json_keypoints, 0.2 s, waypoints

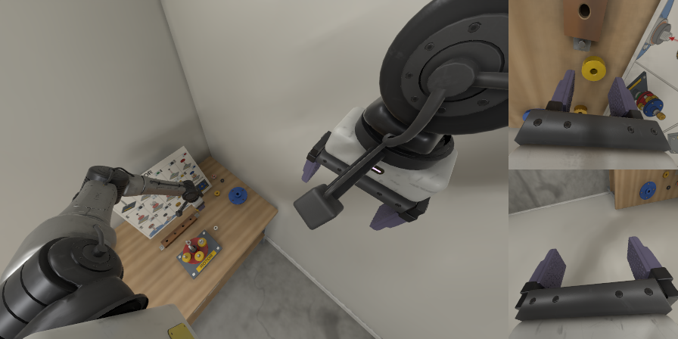R 379 27 742, 0 0 -100, 0 100 0, 94. L 283 530 49, 0 0 -100, 0 100 0, 52. Base. Camera 213 47 960, 41 37 -83, 67 -74 0
{"right": {"points": [378.8, 26.9, 862.4, 378.8, -30.1, 742.4, 378.8, 83.9, 742.5]}, "left": {"points": [282.3, 529.3, 169.3, 282.7, 565.6, 49.3, 282.9, 493.7, 49.2]}, "base": [0.0, 0.0, 0.000]}

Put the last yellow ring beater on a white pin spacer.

{"left": {"points": [283.1, 529.4, 152.5, 283.4, 565.6, 32.6, 283.6, 493.7, 32.4]}, "base": [-0.1, 0.0, 0.000]}
